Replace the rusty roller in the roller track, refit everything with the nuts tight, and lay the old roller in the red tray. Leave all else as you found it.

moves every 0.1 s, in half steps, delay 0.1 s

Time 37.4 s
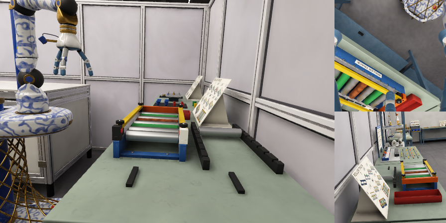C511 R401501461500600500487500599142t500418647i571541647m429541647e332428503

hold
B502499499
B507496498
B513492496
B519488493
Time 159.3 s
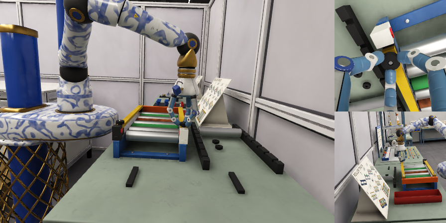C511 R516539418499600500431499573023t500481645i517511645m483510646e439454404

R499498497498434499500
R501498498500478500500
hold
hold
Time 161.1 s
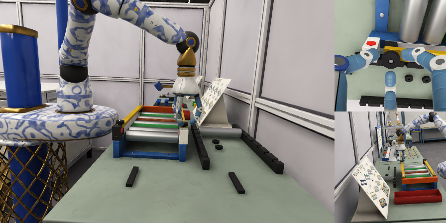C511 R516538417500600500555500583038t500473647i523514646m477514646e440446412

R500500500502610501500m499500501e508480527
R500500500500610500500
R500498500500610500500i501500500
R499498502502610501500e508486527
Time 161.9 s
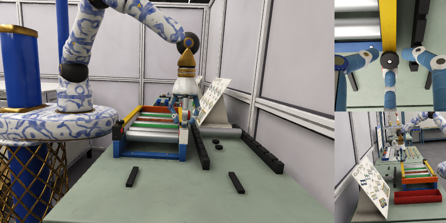C511 R516538418500600500576500435040t500472647i524514646m476514647e444437426

R498502499500564500500
R501500498500520500500
hold
hold
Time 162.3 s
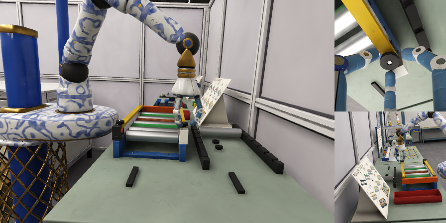C511 R516538418500600500546500411040t500472647i524514646m476514647e446436429

R497500501t500503500i498499500m503498499
R497500501500498500500t500505500i496498500m505497499
Rm505497500
R500498500500498500500t500505500i496498500m504498500
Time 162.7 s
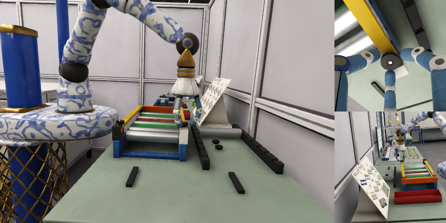C511 R516538418500600500547500412034t500476647i522513646m479512646e445436429

R500498500500496500500t500501500i499499500m501500500
R500500500500490500500t500504499i496498499m504498498
R500500500500452500500t500507497i491495496m509495496
R500500500500410500500t500511495i486492493m514492493
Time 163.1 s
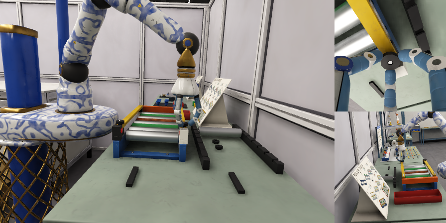C511 R516538418500600500555500416027t500479646i519511646m482511646e445436429

R500500500500394500500i488493494m513493494
R500498500500390500500i489493495e489514468
R500498500500390500500
R500500500500392500500
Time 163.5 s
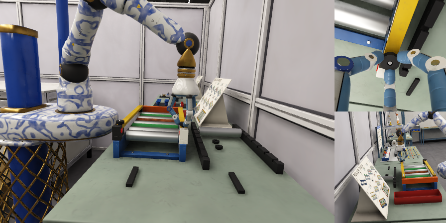C511 R516538418500600500598500482024t500480646i517510645m483509645e444439423

R500498500498390499500e489518468
R500498500498390499500
R501500498500390500500
R501498498500390500500
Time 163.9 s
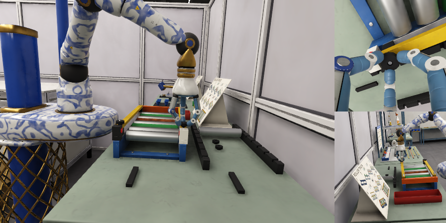C511 R516538418500600500580500561024t500480646i517510645m483509645e442442416

R501498498500390500500e492526467
R500500500500390500500
R502500501498390499500
R502498501498390499500e493528474
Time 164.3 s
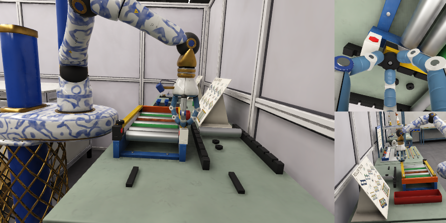C511 R516539418500600500507500600024t500480645i517510646m483510645e440448410

R500498500500390500500
R501500498500390500500
R500498500498390499500
R500498500499398497500e495528476
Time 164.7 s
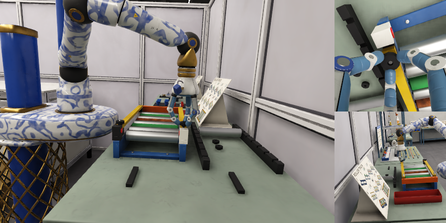C511 R516538418499600500430500572023t500481645i518510646m483510645e439454404

R500498500500436500500
hold
R502500501500498500500
R500500500
